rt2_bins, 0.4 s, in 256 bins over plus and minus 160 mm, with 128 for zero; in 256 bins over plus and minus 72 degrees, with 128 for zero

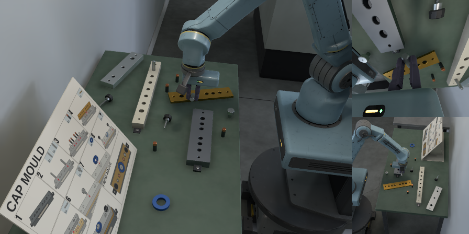R 494 128 66, -1 0 -100, 100 -2 -1, 13. Camera 470 983 724, 6 -75 -66, -99 -12 5

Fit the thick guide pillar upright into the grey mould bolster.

0 116 141 141 176 127 136 255
